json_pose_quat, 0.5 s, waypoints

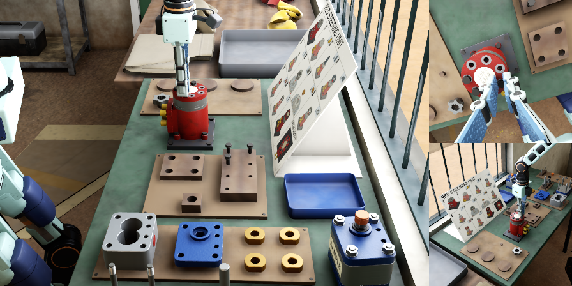R 467 31 969, -1 0 -100, -31 -95 0, 12. Base. Camera 314 -1095 1527, 16 83 -53, 98 -21 -2
{"arm": {"position": [0.467, 0.031, 0.969], "rotation": [0.002, -0.987, 0.159, 0.003], "gripper": 0.012}, "base": [0.000, 0.000, 0.000]}

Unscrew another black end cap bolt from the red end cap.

{"arm": {"position": [0.463, 0.026, 0.970], "rotation": [0.002, -0.796, 0.605, 0.003], "gripper": 0.027}}
